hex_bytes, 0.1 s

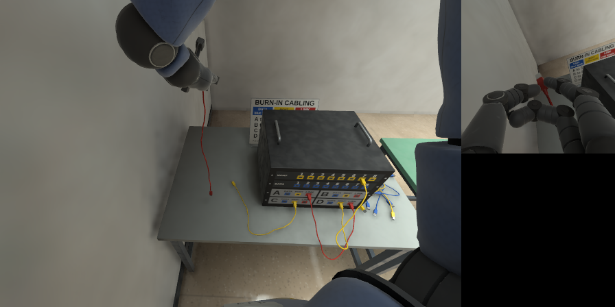R -106 296 626, -2 49 87, 91 37 -19, 0, tips 0 -6 169, 15 19 176, -15 -25 119. Base. Head -14 46. Camera 1741, 0 72 69, 100 0 0

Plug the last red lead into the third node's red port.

7F27FA7F3800800800FFF800800800800800800800800800800800800800800
